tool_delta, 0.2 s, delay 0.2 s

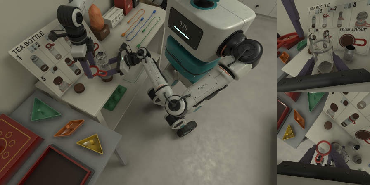R -227 539 478, 0 100 0, -3 0 100, 65. L -215 647 572, -90 44 2, 2 0 100, 67. Base. Camera 718, -1 84 54, 100 1 0

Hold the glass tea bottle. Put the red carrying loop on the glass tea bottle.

R483545467500500414490 L500500500500500500485 B500500500
